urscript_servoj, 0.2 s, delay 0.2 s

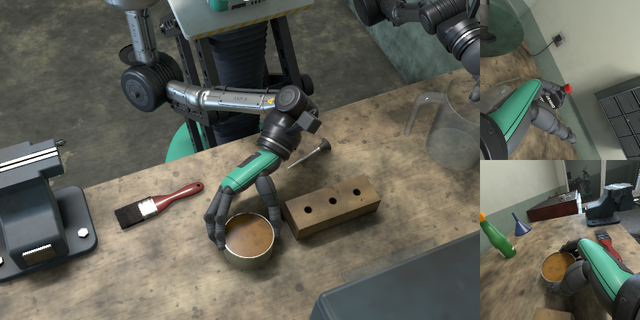R joints 16 5 -33 111 -57 -103 127, 506 -190 34, 78 -19 -60, -16 -98 10, 73, tips 15 6 125, 21 95 126, 4 94 125, -13 92 122, -27 90 109. L joints 5 17 -3 134 -3 -46 119, 541 199 220, 80 -60 9, -61 -78 16, 96, tips 15 12 123, 21 -106 124, 4 -106 125, -13 -107 122, -28 -104 102. Torso joints 271. Camera 856 -369 832, -51 23 -83, 38 93 2
servoj([0.2805, 0.0917, -0.5810, 1.9401, -0.9962, -1.7893, 2.2166]) # right
rq_move(60) # right
set_thumb([0.015, 0.006, 0.125]) # right
set_index([0.021, 0.095, 0.126]) # right
set_middle([0.004, 0.094, 0.125]) # right
set_ring([-0.013, 0.092, 0.122]) # right
set_little([-0.027, 0.090, 0.109]) # right
servoj([0.0953, 0.2978, -0.0509, 2.3450, -0.0492, -0.7951, 2.0828]) # left
rq_move(0) # left
set_thumb([0.015, 0.012, 0.123]) # left
set_index([0.021, -0.106, 0.124]) # left
set_middle([0.004, -0.106, 0.125]) # left
set_ring([-0.013, -0.107, 0.122]) # left
set_little([-0.028, -0.104, 0.102]) # left
set_torso([0.271])

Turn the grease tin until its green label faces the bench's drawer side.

servoj([0.2780, 0.0935, -0.5792, 1.9412, -0.9937, -1.7857, 2.2160]) # right
rq_move(97) # right
set_thumb([0.015, 0.014, 0.125]) # right
set_index([0.021, 0.090, 0.126]) # right
set_middle([0.004, 0.092, 0.125]) # right
set_little([-0.027, 0.091, 0.109]) # right
